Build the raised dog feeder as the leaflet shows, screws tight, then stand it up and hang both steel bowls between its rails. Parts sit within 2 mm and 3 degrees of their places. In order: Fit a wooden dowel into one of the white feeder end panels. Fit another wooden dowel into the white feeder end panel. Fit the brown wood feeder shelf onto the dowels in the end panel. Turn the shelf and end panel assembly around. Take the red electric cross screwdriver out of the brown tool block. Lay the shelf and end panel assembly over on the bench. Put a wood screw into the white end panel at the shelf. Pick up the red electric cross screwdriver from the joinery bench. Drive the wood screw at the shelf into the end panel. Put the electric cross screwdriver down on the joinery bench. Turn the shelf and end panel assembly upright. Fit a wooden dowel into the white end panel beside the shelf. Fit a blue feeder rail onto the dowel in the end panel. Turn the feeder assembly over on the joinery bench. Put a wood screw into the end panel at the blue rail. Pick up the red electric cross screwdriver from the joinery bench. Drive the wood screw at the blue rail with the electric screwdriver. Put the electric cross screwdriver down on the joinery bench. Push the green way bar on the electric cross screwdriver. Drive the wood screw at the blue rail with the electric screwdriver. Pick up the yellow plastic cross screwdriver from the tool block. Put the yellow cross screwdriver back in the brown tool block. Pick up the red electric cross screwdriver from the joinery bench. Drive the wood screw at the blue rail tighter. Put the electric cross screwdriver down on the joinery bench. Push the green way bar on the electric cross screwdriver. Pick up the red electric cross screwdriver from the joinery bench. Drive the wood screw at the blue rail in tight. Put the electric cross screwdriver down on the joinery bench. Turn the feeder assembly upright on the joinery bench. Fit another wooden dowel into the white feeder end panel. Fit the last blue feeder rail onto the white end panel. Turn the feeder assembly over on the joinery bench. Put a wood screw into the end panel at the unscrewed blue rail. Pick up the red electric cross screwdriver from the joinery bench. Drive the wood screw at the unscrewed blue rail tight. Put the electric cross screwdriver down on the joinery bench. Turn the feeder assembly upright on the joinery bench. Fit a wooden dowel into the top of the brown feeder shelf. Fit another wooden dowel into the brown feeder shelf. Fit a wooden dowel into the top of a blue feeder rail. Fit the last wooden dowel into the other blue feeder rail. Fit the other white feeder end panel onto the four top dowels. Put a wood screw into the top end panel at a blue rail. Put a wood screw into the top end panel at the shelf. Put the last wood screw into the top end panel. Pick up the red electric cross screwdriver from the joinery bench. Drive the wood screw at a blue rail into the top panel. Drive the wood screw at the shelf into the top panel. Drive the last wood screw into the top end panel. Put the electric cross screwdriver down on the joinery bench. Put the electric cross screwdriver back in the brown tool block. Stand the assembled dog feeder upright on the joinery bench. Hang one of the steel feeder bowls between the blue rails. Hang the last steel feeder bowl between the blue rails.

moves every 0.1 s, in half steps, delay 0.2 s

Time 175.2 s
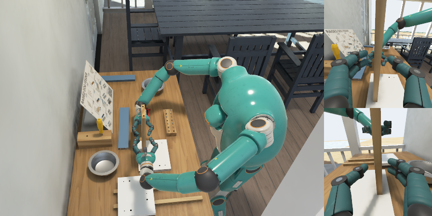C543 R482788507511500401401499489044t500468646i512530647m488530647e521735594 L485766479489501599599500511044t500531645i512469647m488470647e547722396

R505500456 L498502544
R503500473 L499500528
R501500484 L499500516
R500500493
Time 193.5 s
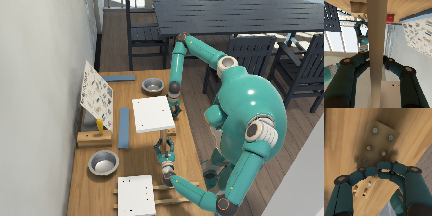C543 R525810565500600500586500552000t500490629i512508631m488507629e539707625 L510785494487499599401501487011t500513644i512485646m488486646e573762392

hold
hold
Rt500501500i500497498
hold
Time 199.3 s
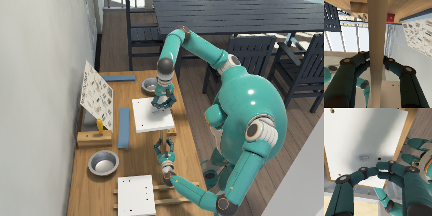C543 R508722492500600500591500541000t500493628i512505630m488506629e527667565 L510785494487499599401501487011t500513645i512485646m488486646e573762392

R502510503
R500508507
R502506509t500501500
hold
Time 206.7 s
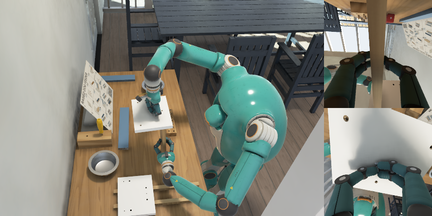C543 R497730492505600501453502588000t500491629i512507631m488507631e519683561 L510785494487499599401501487011t500514645i512485646m488486646e573762392

R500488500
R502486499
R502486499
R500484500
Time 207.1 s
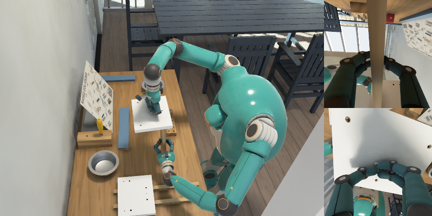C543 R497728492505600501453502588000t500491629i512507631m488507631e519683561 L510785494487499599401501487011t500514645i512485646m488486646e573762392

R498482501
R500480500
R502482499
R500484500
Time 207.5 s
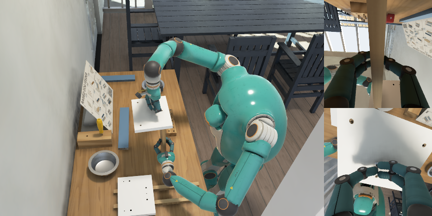C543 R497725492505600501453502588000t500491629i512507631m488507631e520681560 L510785494487500599401501487011t500514645i512485646m488486646e573762392

R500486500
R500490500
hold
hold
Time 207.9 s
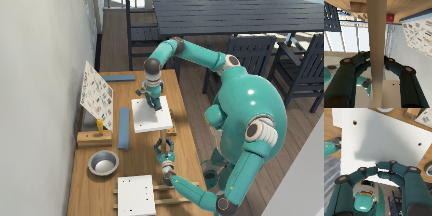C543 R497722492505600501453502588000t500491629i512507631m488507631e521679560 L510785494487500599401501487011t500514645i512485646m488486646e573762392

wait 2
L503498500
L503498500500500503500
L506498501499500506500
L506498501499500508500
L508498501499500508500
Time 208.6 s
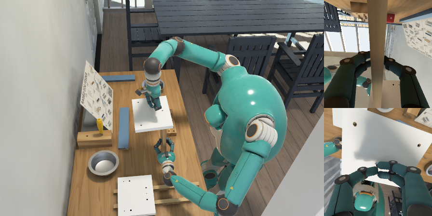C543 R497721492505600501453502588000t500491629i512507631m488507631e521679559 L510785494487500599401501487011t500514645i512485646m488486646e573762392

L508498501500500507500
L506498501500500507500m500528485
L503498500
hold
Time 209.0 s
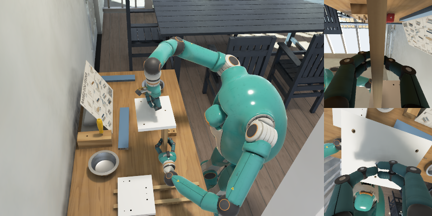C543 R497721492505600501453502588000t500491629i512507631m488507631e521679559 L512785494486500599401496486011t500514645i512485646m488486646e574763391

hold
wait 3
R507502500
R514506499501500502500
R525510497500500503500
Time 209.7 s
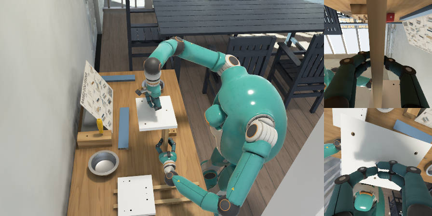C543 R497721492505600501453502588000t500491629i512507631m488507631e521679559 L512785494486500599401495486011t500514645i512485646m488486646e575763391

R532514496498500504500
R538516497500500503500
R539516496500500503500
R535516497500500503500
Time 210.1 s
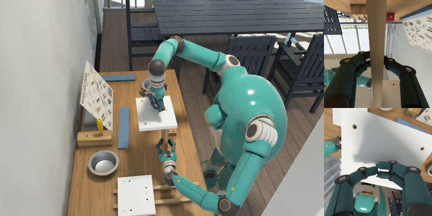C543 R502723491503600500453501588000t500491629i512507631m488507631e521679562 L512785494486500599401495486011t500514645i512485646m488486646e575763391

R526514498500500503500
R516514498
R507512500
R502512499
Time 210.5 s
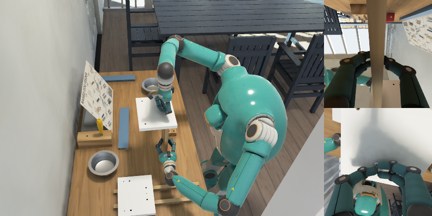C543 R509727491500600500453500588000t500491629i512507631m488507631e521679564 L512785494486500599401495486011t500514645i512485646m488486646e575763391

R500510500
hold
hold
R500500500
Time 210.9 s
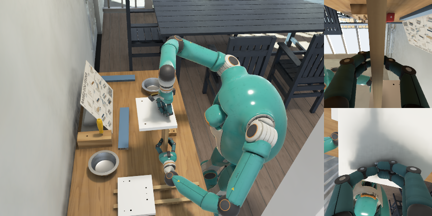C543 R510729490500600500453500588000t500491629i512507631m488507631e520680564 L512785494486499599401495486011t500514645i512485646m488486646e575763391

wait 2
Rt500502500i500498499m500498499
Rt500501500i500499500m500499500
Rt500499500i500501500m500501500
Rt500497500i500503500m500503500
Rt500496500i500504500m500504500
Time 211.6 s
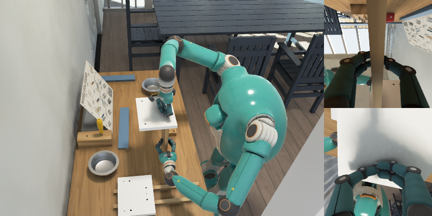C543 R510729490500600500453500588000t500491630i512507631m488507631e520680564 L512785494486500599401495486011t500514645i512485646m488486646e575763391

Rt500493500i500507500m500507500
Rt500495500i500506500m500506500
hold
hold
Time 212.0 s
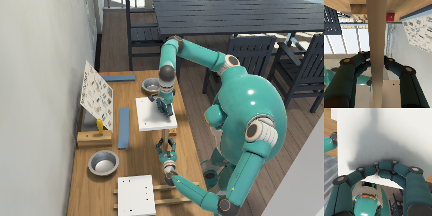C543 R510729490500600500453500588007t500487630i512511631m488511631e520680564 L512785494486499599401495486011t500514645i512485646m488486646e575763391

hold
hold
hold
hold
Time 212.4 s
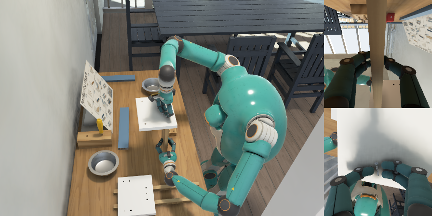C543 R510729490500600500453500588014t500483630i512515631m488515631e520680564 L512785494486499599401495486011t500514645i512485646m488486646e575763391

hold
hold
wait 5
R500500500500498500500
R499500498500494500500
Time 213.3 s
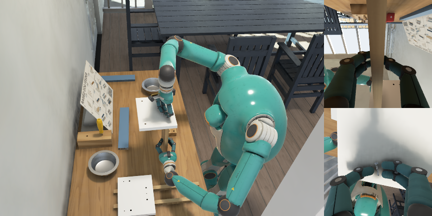C543 R510729490500600500453500588014t500483630i512515631m488515631e520680564 L512785494486499599401495486011t500514645i512485646m488486646e575763391

R498500497500492500500
R496500495500490500500
R496500495500490500500
hold
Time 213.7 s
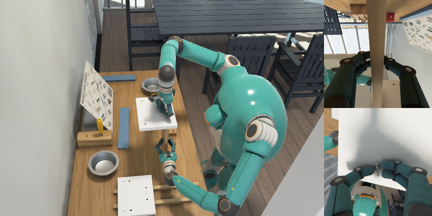C543 R509729490500600500450500587014t500483630i512515631m488515631e520681564 L512785494486499599401495486011t500514645i512485646m488486646e575763391

R502502499
hold
hold
R500500500
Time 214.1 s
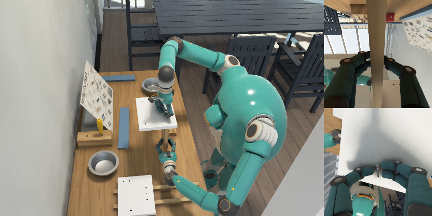C543 R509730489500600500446500584014t500483630i512515631m488515631e520681563 L512785494486500599401495486011t500514645i512485646m488486646e575763391

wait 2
R500500500500498500500t500506500i500495500m500495500
hold
Ri500495500m500495500
Rt500504500i500495500m500495500
Rt500503500i500495500m500495500
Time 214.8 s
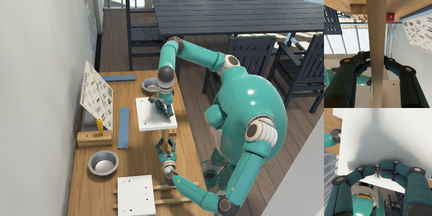C543 R509730489500600500445500584007t500487630i512512631m488512631e520681563 L512785494486499599401495486011t500514645i512485646m488486646e575763391

Rt500504500i500495500m500495500
Rt500500499i500499499m500499499
Rt500502497i500499498m500499498
Ri500498498m500498498
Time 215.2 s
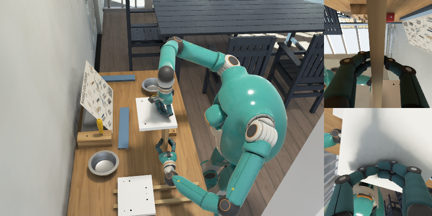C543 R509730489500600500446500584000t500491630i512508631m488507631e520681563 L512785494486500599401495486011t500514645i512485646m488486646e575763391

Rt500503498i500497499
hold
hold
R502498499m500498499
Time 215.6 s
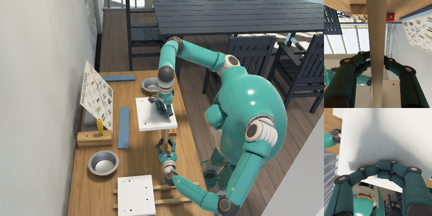C543 R509730489500600500446500584000t500491629i512508630m488507630e520681563 L512785494486499599401495486011t500514645i512485646m488486646e575763391

R502494499
R500492500i500497498
R500488500
R500486500
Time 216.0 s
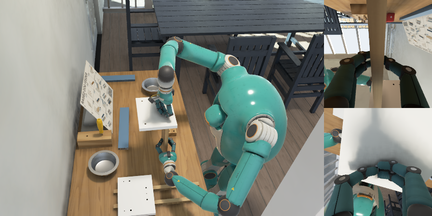C543 R509729489500600500446500584000t500491629i512507631m488506630e520681563 L512785494486499599401495486011t500514645i512485646m488486646e575763391

R500484500
R501482502
R501480502
R500478500
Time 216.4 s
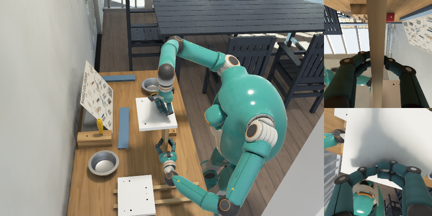C543 R509727489500600500446500584000t500491629i512507631m488506630e521680563 L512785494486500599401495486011t500514645i512485646m488486646e575763391

R502480499e508484497
R502484499 Li500535479
R500490500
R500496500
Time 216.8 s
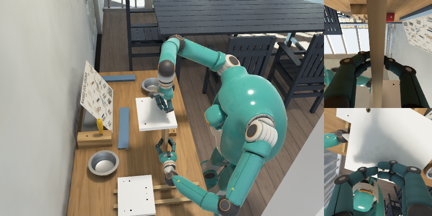C543 R509722489500600500446500584000t500491629i512507631m488506630e522677562 L512785494486500599401495486011t500514645i512485646m488486646e575763391

hold
hold
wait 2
R494498502494498502500
R486496505489494505500
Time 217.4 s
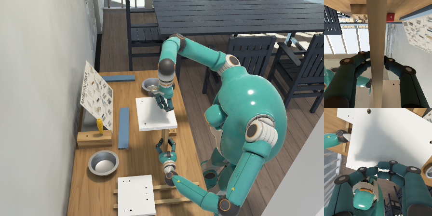C543 R509721489500600500446500584000t500491629i512507631m488506630e522676562 L512785494486499599401495486011t500514645i512485646m488486646e575763391

R474492509484490509500
R465490510477486512500
R461488511472484513500
R459488512471482514500
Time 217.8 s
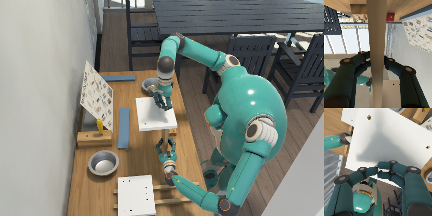C543 R506720490497600493442504581000t500491629i512507631m488506630e522677566 L512785494486499599401495486011t500514645i512485646m488486646e575763391

R458488511471482514500
R458490511471482514500t500502500i500496497
R458490511472484513500
R458490511472484516500
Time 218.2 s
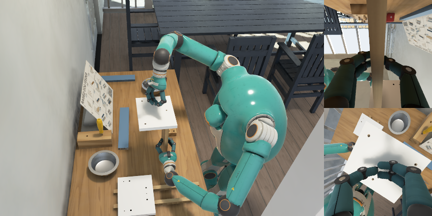C543 R496717492488594468430515570000t500491629i512507631m488506630e521683582 L512785494486500599401495486011t500514645i512485646m488486646e575763391

R458490511472482516500
R459490512471482514500
R458490511471482514500
R460490510471482514500
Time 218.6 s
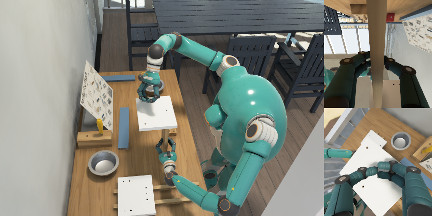C543 R487715494484585450421520558000t500491629i512507631m488506630e521689590 L512785494486500599401495486011t500514645i512485646m488486646e575763391

R469492508472484513500
R483494507472484516500
R511500505472482516500
R538504502472482516500
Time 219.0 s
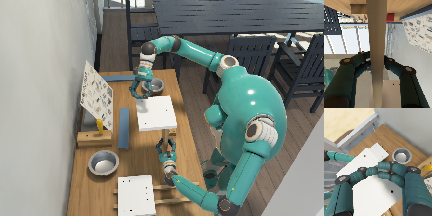C543 R479712495484571431412522543000t500491629i512507631m488506630e521698597 L512785494486500599401495486011t500514645i512485646m488486646e575763391

R556506499472484516500
R562508497472484516500
R564508495471482514500e526546543
R566508496471482514500
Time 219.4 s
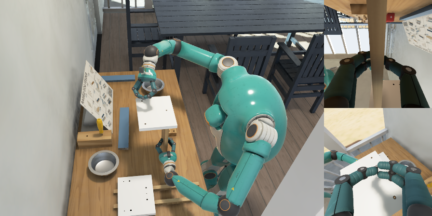C543 R485712495486553416405518527000t500491629i512507631m488506630e525708607 L512785494486500599401495486011t500514645i512485646m488486646e575763391

R565508497472482516500
R564512495472482516500
R560514493473484515500
R554516495477484512500
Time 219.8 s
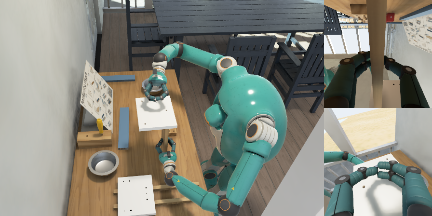C543 R499713495493533406401511511000t500491630i512507631m488506630e531719615 L512785494486500599401495486011t500514645i512485646m488486646e575763391

R538518497483488507500
R522520499491494504500
R509516498
R503508498
